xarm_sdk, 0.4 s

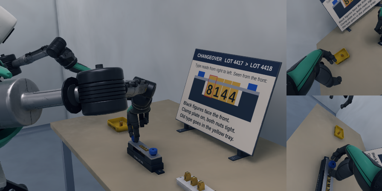R 496 -86 70, 1 0 -100, 29 96 0, 30, tips 15 24 124, 24 70 126, 6 70 126, -10 40 66, -21 39 60. L 436 185 165, 0 -1 -100, -100 -1 0, 51, tips 15 -14 124, 23 -80 126, 6 -79 125, -10 -40 66, -21 -39 59. Base. Camera 11 -1055 511, 46 85 -27, 87 -48 -4
right.set_servo_cartesian([496.3, -85.6, 69.7, 179.8, 0.5, 163.2])
right.set_gripper_position(270)
right.move_thumb(15.0, 24.3, 124.4)
right.move_index(23.8, 69.6, 126.0)
right.move_middle(6.3, 69.9, 125.6)
right.move_ring(-9.7, 40.4, 66.2)
right.move_little(-21.3, 38.7, 59.7)
left.set_servo_cartesian([436.0, 184.7, 165.0, 180.0, -0.4, -89.5])
left.set_gripper_position(447)
left.move_thumb(15.1, -13.9, 124.4)
left.move_index(23.3, -79.5, 125.6)
left.move_middle(6.0, -79.4, 125.5)
left.move_ring(-10.1, -40.2, 65.8)
left.move_little(-21.0, -39.4, 59.2)
base.move(0.0, 0.0, 0.0)

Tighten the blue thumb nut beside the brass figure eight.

right.set_servo_cartesian([497.4, -85.1, 68.3, 180.3, 0.9, 215.1])
right.set_gripper_position(273)
right.move_thumb(14.9, 24.4, 124.4)
right.move_middle(6.5, 70.4, 125.6)
right.move_ring(-9.7, 40.5, 65.5)
right.move_little(-21.1, 38.7, 59.8)
left.set_servo_cartesian([436.2, 185.0, 164.7, 179.9, -0.4, -89.5])
left.set_gripper_position(449)
left.move_thumb(15.1, -14.0, 124.4)
left.move_ring(-10.1, -40.3, 65.5)
left.move_little(-21.4, -39.4, 58.5)
